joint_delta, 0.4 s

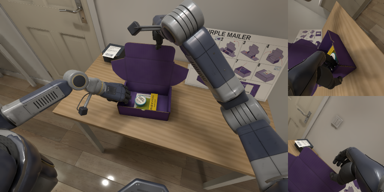R joints -2 72 -45 87 19 -86 37, 592 71 1094, 36 11 -93, 88 28 38, 26, tips 15 26 124, 21 67 125, 4 68 125, -13 68 122, -28 71 110. L joints 74 68 -97 102 91 -51 -70, 470 208 841, 37 2 -93, -11 99 -3, 27, tips 15 -26 125, 21 -67 126, 4 -68 125, -12 -68 121, -28 -72 109. Torso joints 531. Base. Head 12 52. Camera 107 17 1385, 60 13 -79, 21 -98 0

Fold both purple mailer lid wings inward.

R516453470519476531518495t500501500i500498500m500499500r500499500l500498500 L501501500501500500501497t500498500i500501500m500501500r500501500l500503500 B500500500
